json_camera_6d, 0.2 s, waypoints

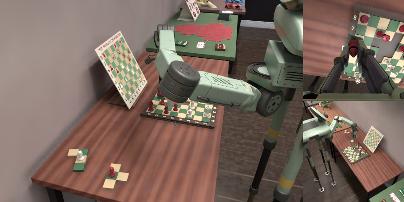R 54 -60 1169, -1 85 52, 9 -52 85, 16. Base. Camera 731, 1 -85 -53
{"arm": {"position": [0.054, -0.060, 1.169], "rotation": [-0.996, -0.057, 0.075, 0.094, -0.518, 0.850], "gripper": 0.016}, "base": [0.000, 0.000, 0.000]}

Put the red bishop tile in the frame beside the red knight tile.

{"arm": {"position": [0.064, -0.092, 1.222], "rotation": [-0.997, -0.054, 0.060, 0.079, -0.526, 0.847], "gripper": 0.000}, "base": [0.000, 0.000, 0.000]}
